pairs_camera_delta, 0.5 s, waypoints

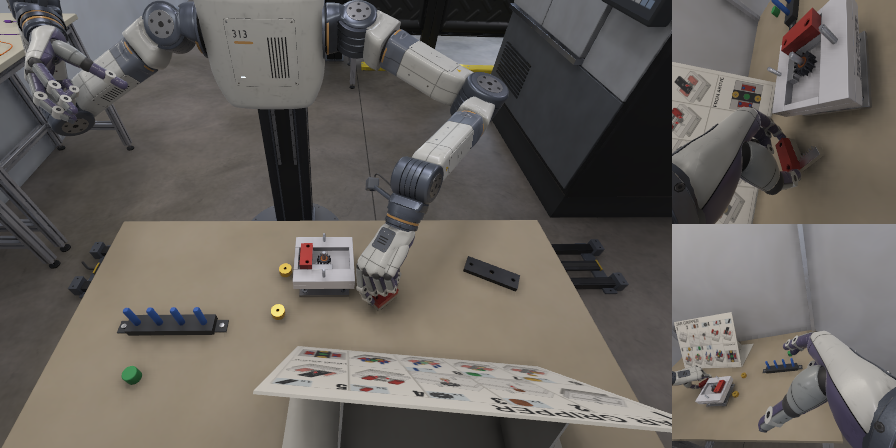R -405 -215 577, 74 60 30, -25 66 -71, 96, tips 15 -12 123, 24 105 124, 6 106 125, -10 40 67, -22 39 60. L 89 128 660, 20 83 53, 78 -46 43, 29, tips 15 -16 124, 15 -77 125, 6 -43 69, -10 -41 61, -21 -40 55. Camera 607, 1 -67 -74

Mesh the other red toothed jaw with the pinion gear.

R: position x=+0 y=+0 z=+0 thumb thumb_x=+0 thumb_y=+0 thumb_z=+0 index index_x=-1 index_y=+0 index_z=+0 middle middle_x=+0 middle_y=+0 middle_z=+0 ring ring_x=+0 ring_y=+0 ring_z=+0 little little_x=+1 little_y=+0 little_z=+0 | L: position x=-29 y=-72 z=-53 rotation rx=-0.1 ry=-15.8 rz=-17.7 grip=-15 thumb thumb_x=+1 thumb_y=-20 thumb_z=-4 index index_x=+2 index_y=+20 index_z=-4 middle middle_x=+0 middle_y=+0 middle_z=-3 ring ring_x=+0 ring_y=-1 ring_z=-4 little little_x=+0 little_y=-1 little_z=-3
